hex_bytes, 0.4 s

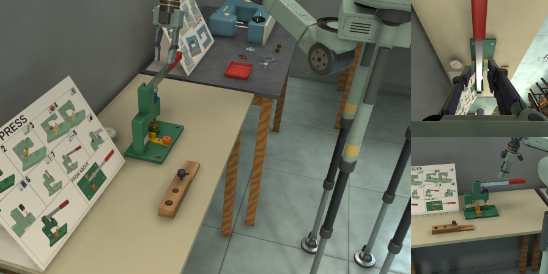R -108 544 1235, -9 94 -33, 96 0 -28, 34. Base. Camera 788, 2 57 82, 100 -4 0

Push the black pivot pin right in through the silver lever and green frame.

72B87F84F78F86D663B78800800800
